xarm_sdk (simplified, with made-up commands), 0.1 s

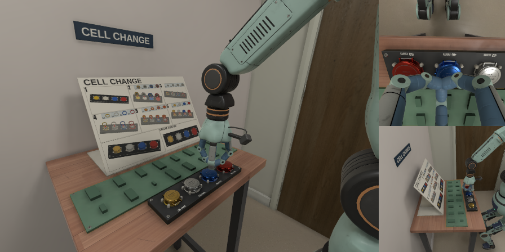R 295 23 906, 1 0 -100, 49 87 1, 0, tips 0 -6 132, 5 3 132, -6 3 132. Base. Camera 27 396 1179, 67 -67 -31, -70 -71 3
arm.set_servo_cartesian([295.2, 23.3, 905.5, 179.6, 0.2, 150.7])
arm.set_gripper_position(0)
arm.move_thumb(0.0, -6.1, 132.0)
arm.move_index(4.8, 3.1, 132.4)
arm.move_middle(-6.2, 2.7, 131.9)
base.move(0.0, 0.0, 0.0)

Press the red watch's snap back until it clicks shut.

arm.set_servo_cartesian([294.1, -13.6, 907.5, 179.7, 0.3, 150.7])
arm.set_gripper_position(59)
arm.move_thumb(0.0, 7.5, 121.3)
arm.move_index(-14.2, -8.9, 114.2)
arm.move_middle(12.6, -7.3, 115.3)
base.move(0.1, 0.0, 0.0)
